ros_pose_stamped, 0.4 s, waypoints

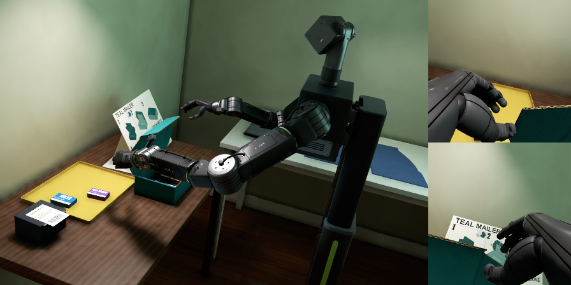R 590 -126 294, 61 29 -73, 79 -28 55, 35, tips 13 23 103, 18 79 107, 3 62 104, -10 68 102, -23 70 92. L 694 213 199, 32 -75 -58, -93 -37 -2, 24, tips 13 -21 105, 18 -58 105, 3 -58 106, -10 -59 103, -23 -60 92. Base. Camera 31 1442 913, 24 -88 -40, -94 -32 13
right_pose: {position: {x: 0.5903, y: -0.1257, z: 0.2944}, orientation: {x: 0.716, y: 0.594, z: 0.355, w: 0.089}}
right_gripper: {position: 0.0351}
right_thumb: {thumb_x: 0.0132, thumb_y: 0.0228, thumb_z: 0.1032}
right_index: {index_x: 0.0176, index_y: 0.0789, index_z: 0.1067}
right_middle: {middle_x: 0.0034, middle_y: 0.0620, middle_z: 0.1045}
right_ring: {ring_x: -0.0104, ring_y: 0.0680, ring_z: 0.1025}
right_little: {little_x: -0.0233, little_y: 0.0703, little_z: 0.0920}
left_pose: {position: {x: 0.6941, y: 0.2130, z: 0.1987}, orientation: {x: 0.733, y: -0.501, z: 0.388, w: 0.249}}
left_gripper: {position: 0.0239}
left_thumb: {thumb_x: 0.0130, thumb_y: -0.0213, thumb_z: 0.1049}
left_index: {index_x: 0.0179, index_y: -0.0577, index_z: 0.1054}
left_middle: {middle_x: 0.0029, middle_y: -0.0581, middle_z: 0.1055}
left_ring: {ring_x: -0.0103, ring_y: -0.0585, ring_z: 0.1025}
left_little: {little_x: -0.0228, little_y: -0.0596, little_z: 0.0921}
base: {forward: 0.0000, left: 0.0000, turn_left: 0.000}

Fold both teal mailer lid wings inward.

right_pose: {position: {x: 0.6277, y: -0.2110, z: 0.2697}, orientation: {x: 0.728, y: 0.568, z: 0.371, w: -0.099}}
right_gripper: {position: 0.0290}
right_thumb: {thumb_x: 0.0130, thumb_y: 0.0213, thumb_z: 0.1049}
right_index: {index_x: 0.0177, index_y: 0.0666, index_z: 0.1056}
right_middle: {middle_x: 0.0034, middle_y: 0.0577, middle_z: 0.1056}
right_ring: {ring_x: -0.0104, ring_y: 0.0578, ring_z: 0.1026}
right_little: {little_x: -0.0234, little_y: 0.0597, little_z: 0.0921}
left_pose: {position: {x: 0.6941, y: 0.2124, z: 0.1989}, orientation: {x: 0.733, y: -0.501, z: 0.388, w: 0.249}}
left_gripper: {position: 0.0237}
left_thumb: {thumb_x: 0.0130, thumb_y: -0.0211, thumb_z: 0.1050}
left_little: {little_x: -0.0229, little_y: -0.0598, little_z: 0.0921}
base: {forward: 0.0001, left: 0.0001, turn_left: 0.000}
